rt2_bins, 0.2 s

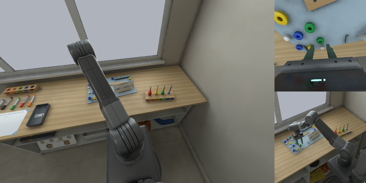R 574 202 52, -42 4 -90, -11 -99 0, 42. Base. Head -11 49. Camera -91 -14 764, 64 -13 -76, -20 -98 0

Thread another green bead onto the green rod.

0 128 128 126 128 128 128 158 128 128 128 128 128
